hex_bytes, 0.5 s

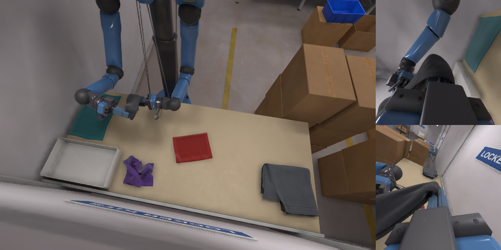R -288 757 402, 93 17 -33, -16 -62 -76, 6. L -296 874 553, -99 0 11, -1 100 -3, 9. Base. Camera 1186, 0 91 42, 100 0 0

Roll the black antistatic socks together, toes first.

43467D8F47FF800C65F59800800800800800800F03800800800
